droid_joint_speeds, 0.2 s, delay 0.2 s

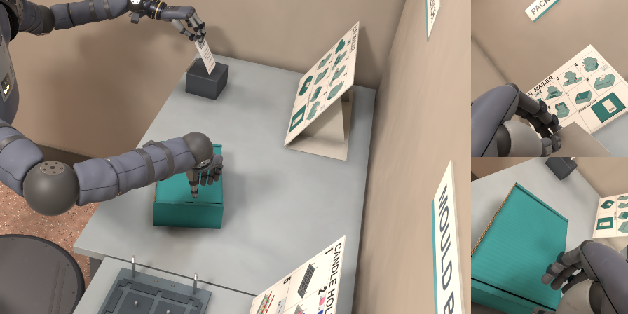R joints 90 50 -98 87 117 -53 -51, 578 -188 897, 6 0 -100, 23 97 2, 30, tips 15 25 124, 21 69 126, 4 69 126, -13 70 122, -27 72 109. L joints 7 58 7 95 96 -33 -37, 603 437 961, 63 -23 -74, -69 25 -68, 0, tips 15 -43 124, 24 -54 125, 7 -54 125, -11 -43 56, -22 -42 51. Torso joints 631. Base. Camera 467 -1247 1838, 14 77 -62, 99 -9 11

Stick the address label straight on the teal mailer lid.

[0.00, 0.01, 0.00, 0.01, 0.00, 0.00, 0.00, 0.69, 0.000, 0.000, 0.000, 0.000, 0.000, 0.000, 0.000, 0.000, 0.000, 0.000, 0.000, 0.000, 0.000, 0.000, 0.000, 0.34, -0.45, -0.20, 0.69, -1.79, -0.91, 1.61, 1.00, 0.000, 0.000, 0.000, 0.000, 0.000, 0.000, 0.000, 0.000, 0.000, 0.000, 0.000, 0.000, 0.000, 0.000, 0.000, 0.002, 0.000, 0.000, 0.00]
